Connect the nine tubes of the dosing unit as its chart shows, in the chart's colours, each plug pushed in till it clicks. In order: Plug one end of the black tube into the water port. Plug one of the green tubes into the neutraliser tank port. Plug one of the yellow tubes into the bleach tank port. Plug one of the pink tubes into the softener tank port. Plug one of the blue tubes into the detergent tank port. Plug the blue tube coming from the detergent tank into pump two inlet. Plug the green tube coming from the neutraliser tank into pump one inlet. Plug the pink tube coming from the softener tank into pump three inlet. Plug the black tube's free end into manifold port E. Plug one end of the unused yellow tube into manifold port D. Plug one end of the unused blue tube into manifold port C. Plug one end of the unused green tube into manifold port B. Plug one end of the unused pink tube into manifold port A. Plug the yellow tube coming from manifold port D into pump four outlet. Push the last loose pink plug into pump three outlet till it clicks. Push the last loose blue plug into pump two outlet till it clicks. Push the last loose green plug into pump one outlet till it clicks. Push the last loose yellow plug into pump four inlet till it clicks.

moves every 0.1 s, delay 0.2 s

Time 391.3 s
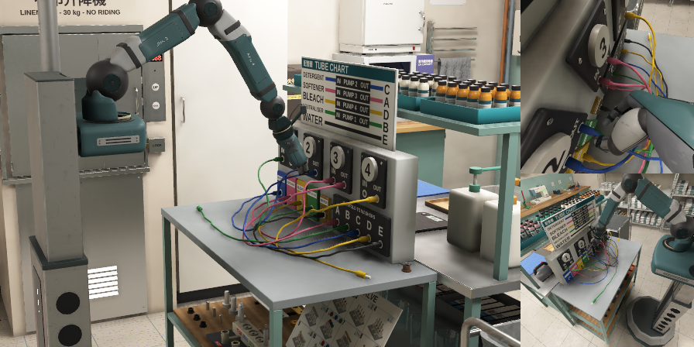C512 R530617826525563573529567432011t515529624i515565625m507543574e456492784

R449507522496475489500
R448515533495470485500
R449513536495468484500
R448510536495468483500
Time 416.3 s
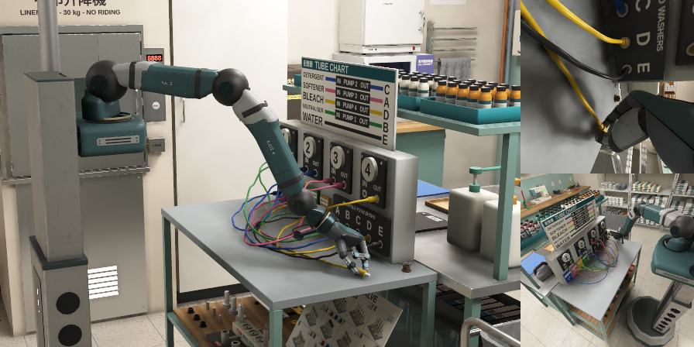C512 R565665718530578445588500548003t515535624i516560626m507544564e479547739

hold
hold
hold
hold
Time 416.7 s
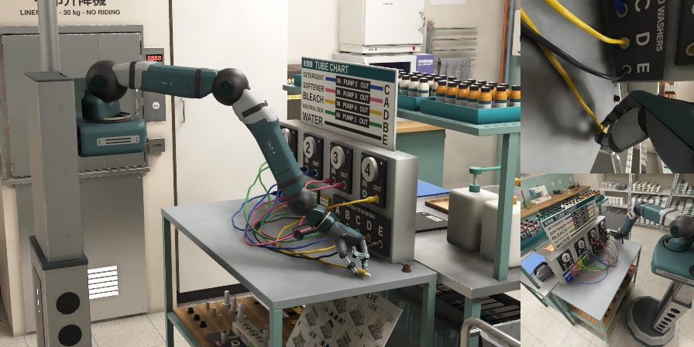C512 R565665718530578445588500548003t515534624i517560626m507545563e479547739

R500501500
hold
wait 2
R496490499
R492481497500501500500
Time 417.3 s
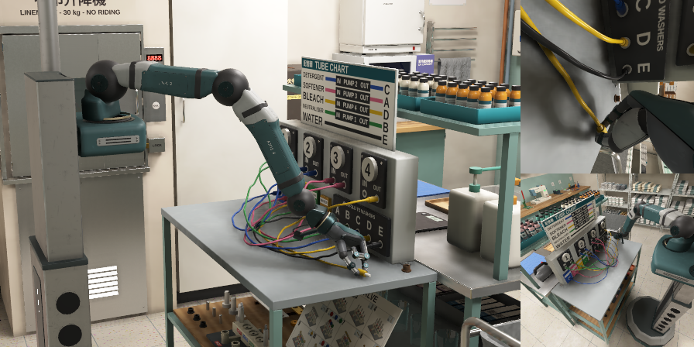C512 R565665718530578445588500548003t515534624i517560626m507545563e479547739

R484475495500502500500
R476474493500502500500
R469474490500503500500t502515496i501485495
R465476489500504500500t503517494i502482493
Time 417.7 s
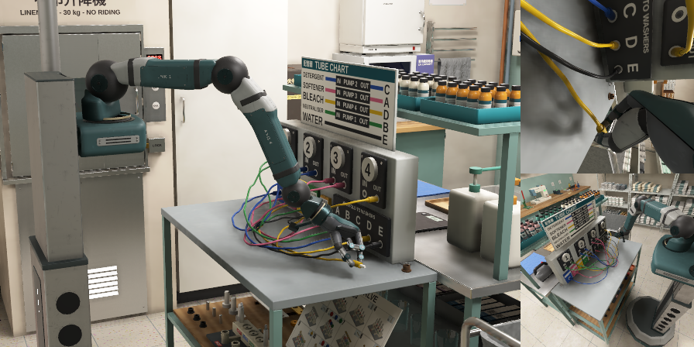C512 R558656716529578445589500546003t515534624i517560626m507545563e478535738

R463477488500504501500t503520493i503479492
R463477488500504501500t503522491i505477490
R463475489499503501500t502525490i505474489
R463475492497501502500t503527488i506472487
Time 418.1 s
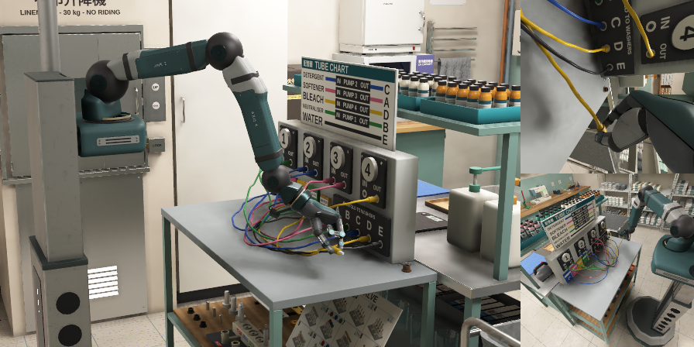C512 R543646712526578444591500542002t516535624i515560626m507545562e474520735

R466474498492495505500t502527489
R470474505487488507500
R480477514482481509500
R490482522479475511500
